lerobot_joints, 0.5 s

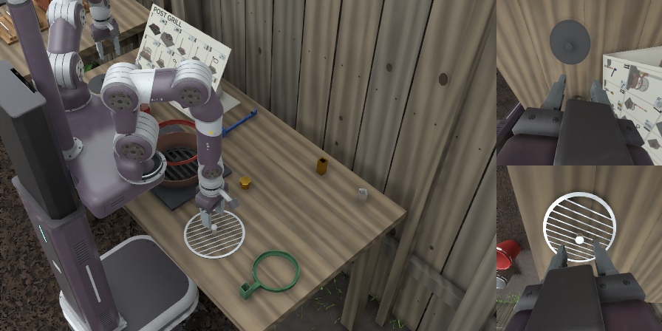R joints 43 -3 76 108 -11 0 -136, 193 -311 84, -1 1 -100, 97 24 -1, 51. L joints 45 55 -15 109 0 32 30, 363 491 160, -1 -1 -100, 96 -26 0, 50. Torso joints 703. Base. Camera -440 -1177 1427, 46 51 -73, 74 -67 0
{"right_j1.pos": 42.7, "right_j2.pos": -2.8, "right_j3.pos": 75.7, "right_j4.pos": 108.1, "right_j5.pos": -11.1, "right_j6.pos": 0.0, "right_j7.pos": -135.7, "right_grip.pos": 54, "left_j1.pos": 44.9, "left_j2.pos": 54.8, "left_j3.pos": -14.8, "left_j4.pos": 108.6, "left_j5.pos": 0.0, "left_j6.pos": 31.9, "left_j7.pos": 29.7, "left_grip.pos": 53, "t1.pos": 702.7, "forward.pos": 0.0, "left.pos": 0.0, "turn_left.pos": 0.0}

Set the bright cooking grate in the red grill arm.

{"right_j1.pos": 41.8, "right_j2.pos": -3.2, "right_j3.pos": 90.5, "right_j4.pos": 93.1, "right_j5.pos": -11.4, "right_j6.pos": 0.1, "right_j7.pos": -134.5, "right_grip.pos": 54, "left_j1.pos": 44.9, "left_j2.pos": 54.8, "left_j3.pos": -14.8, "left_j4.pos": 108.6, "left_j5.pos": 0.0, "left_j6.pos": 31.9, "left_j7.pos": 29.8, "left_grip.pos": 53, "t1.pos": 702.7, "forward.pos": 0.1, "left.pos": 0.0, "turn_left.pos": 0.0}
